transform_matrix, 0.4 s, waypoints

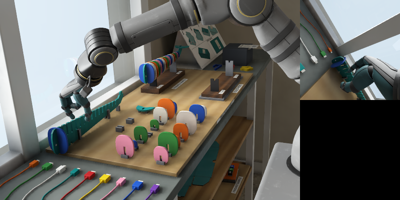R 609 130 108, 1 -25 -97, 100 0 1, 19, tips 12 17 104, 13 61 105, 5 36 62. Base. Camera 52 847 457, 42 -84 -34, -90 -43 -6
matrix: 0.006 1.000 0.007 0.609 0.969 -0.004 -0.247 0.130 -0.247 0.008 -0.969 0.108; gripper: 0.019; thumb: 0.012 0.017 0.104; index: 0.013 0.061 0.105; middle: 0.005 0.036 0.062
base: 0.000 0.000 0.000

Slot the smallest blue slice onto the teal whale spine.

matrix: 0.002 1.000 -0.002 0.509 0.967 -0.003 -0.255 0.087 -0.255 -0.002 -0.967 0.086; gripper: 0.016; thumb: 0.012 0.019 0.104; index: 0.013 0.060 0.105
